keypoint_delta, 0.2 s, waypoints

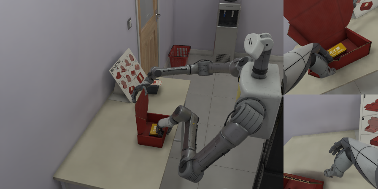R -68 1089 1576, -7 67 -74, -91 26 32, 63, tips 12 11 134, 25 90 135, 6 91 135, -12 91 131. L 91 1158 1313, 3 99 14, 97 0 -23, 14, tips 16 -34 134, 25 -63 136, 7 -65 135, -11 -65 131. Base. Camera 2064, -3 55 83, 100 5 0

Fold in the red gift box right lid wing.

R500500500504499499496501502t500500500m500500500r500500500 L500500500492500502508500498t501496500i500506499m500505500r500505500 B500500500
